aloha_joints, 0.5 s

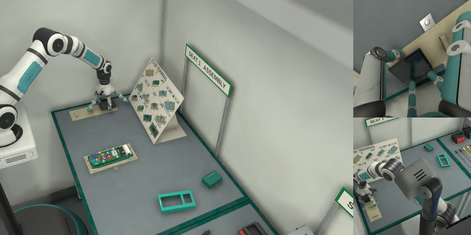R joints -33 53 83 0 44 -58, 581 333 27, 0 0 -100, 0 100 0, 79, tips 0 -48 147, 113 -36 129, 28 39 147, -28 38 147, -113 -37 129. Torso joints 697. Base. Camera 182 -1125 1182, 40 66 -64, 88 -46 7
[-0.568, 0.925, 1.445, -0.004, 0.768, -1.004, 0.50, 0.000, -0.048, 0.147, 0.113, -0.036, 0.129, 0.028, 0.039, 0.147, -0.028, 0.038, 0.147, -0.113, -0.037, 0.129, 0.697, 0.000, 0.000, 0.000]

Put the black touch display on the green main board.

[-0.569, 0.931, 1.444, -0.004, 0.762, -1.003, 0.43, 0.000, -0.040, 0.147, 0.113, -0.036, 0.130, 0.024, 0.033, 0.147, -0.024, 0.033, 0.147, -0.112, -0.037, 0.129, 0.697, 0.000, 0.000, 0.000]
